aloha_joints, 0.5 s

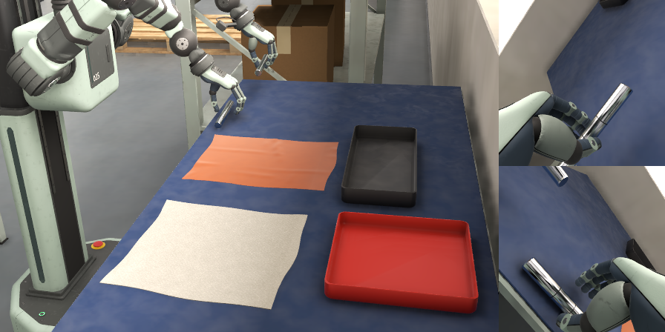R joints 132 4 63 114 62 7 15, 466 6 23, 0 0 -100, 100 6 0, 42, tips 13 12 104, 18 67 105, 3 67 105, -10 67 102. L joints 159 -12 -14 117 -19 -6 5, 517 210 81, -1 0 -100, -100 0 1, 12, tips 13 -25 104, 18 -50 105, 4 -50 105, -10 -49 102. Torso joints 571. Base. Camera 913 -1495 606, -23 87 -43, 97 23 -4
[2.776, -0.217, -0.248, 2.042, -0.326, -0.103, 0.083, 0.15, 0.013, -0.025, 0.104, 0.018, -0.050, 0.105, 0.004, -0.050, 0.105, -0.010, -0.049, 0.102, 2.295, 0.064, 1.093, 1.981, 1.074, 0.126, 0.254, 0.52, 0.013, 0.012, 0.104, 0.018, 0.067, 0.105, 0.003, 0.067, 0.105, -0.010, 0.067, 0.102, 0.571, 0.000, 0.000, 0.000]

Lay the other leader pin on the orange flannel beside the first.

[2.778, -0.217, -0.248, 2.042, -0.327, -0.106, 0.083, 0.00, 0.012, -0.046, 0.096, 0.017, -0.038, 0.101, 0.004, -0.044, 0.103, -0.010, -0.045, 0.101, 2.289, 0.061, 1.089, 1.985, 1.072, 0.136, 0.259, 0.52, 0.013, 0.013, 0.105, 0.018, 0.067, 0.106, 0.003, 0.067, 0.105, -0.010, 0.067, 0.102, 0.571, 0.000, 0.000, 0.000]
